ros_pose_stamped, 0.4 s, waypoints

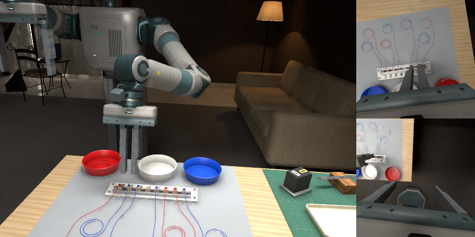R 696 12 311, 0 0 -100, 0 -100 0, 128. L 777 321 85, 24 2 -97, 9 -100 0, 14. Camera 1320 515 452, -92 -12 -36, -15 99 4
right_pose: {position: {x: 0.6956, y: 0.0124, z: 0.3110}, orientation: {x: 1.000, y: -0.001, z: -0.001, w: 0.001}}
right_gripper: {position: 0.1280}
left_pose: {position: {x: 0.7766, y: 0.3210, z: 0.0851}, orientation: {x: -0.991, y: -0.044, z: -0.124, w: 0.006}}
left_gripper: {position: 0.0141}

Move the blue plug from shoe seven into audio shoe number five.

right_pose: {position: {x: 0.6954, y: 0.0127, z: 0.3111}, orientation: {x: 1.000, y: -0.001, z: -0.001, w: 0.000}}
left_pose: {position: {x: 0.7796, y: 0.3202, z: 0.0437}, orientation: {x: -0.990, y: -0.045, z: -0.131, w: 0.004}}
